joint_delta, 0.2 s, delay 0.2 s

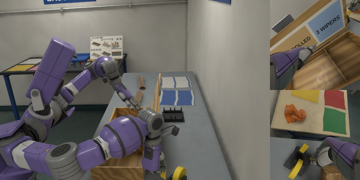R joints 135 37 -92 76 -80 96 -19, 610 -166 1019, 33 55 -77, -40 -65 -64, 0, tips 16 40 125, 21 51 126, 4 45 125, -13 47 122. L joints 153 60 -90 122 102 -97 62, 405 198 1083, -34 1 -94, -94 0 34, 30, tips 55 -104 75, 27 -143 97, 4 -154 102, -17 -145 98. Torso joints 362. Base. Camera 607 -917 1628, -10 93 -37, 99 8 -6

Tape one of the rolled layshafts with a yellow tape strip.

R509512504507504512496500t503534483i498480490m501492495r500500500 L500500500500500500500501i500500500r500500500 B500500500
